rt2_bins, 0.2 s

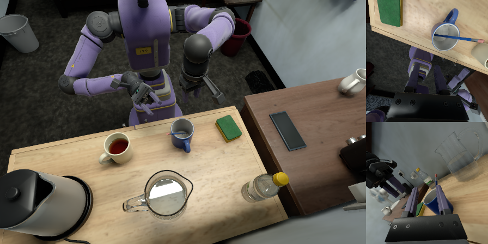R 428 -38 152, 91 35 22, 41 -71 -57, 36. L 441 78 192, 0 0 -100, 26 -96 0, 30. Camera 773 -64 667, -46 17 -87, 26 96 6

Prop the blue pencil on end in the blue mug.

1 128 128 128 128 128 128 121 128 128 128 128 128 128 143
